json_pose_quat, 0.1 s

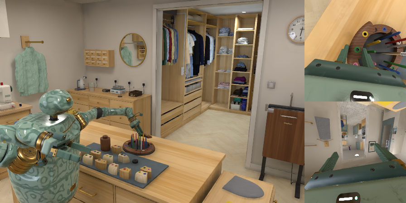R 401 -353 1297, 96 6 -29, -12 97 -21, 110. L 367 764 949, 54 -5 -84, -9 -100 1, 39. Base. Camera 768 -1069 1671, -16 96 -23, 99 17 1
{"right": {"position": [0.401, -0.353, 1.297], "rotation": [0.594, -0.113, 0.795, -0.049], "gripper": 0.110}, "left": {"position": [0.367, 0.764, 0.949], "rotation": [0.015, 0.958, -0.041, 0.284], "gripper": 0.039}, "base": [0.000, 0.000, 0.000]}

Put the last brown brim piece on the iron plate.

{"right": {"position": [0.401, -0.354, 1.296]}, "left": {"position": [0.366, 0.764, 0.926], "rotation": [0.014, 0.957, -0.040, 0.286], "gripper": 0.028}}
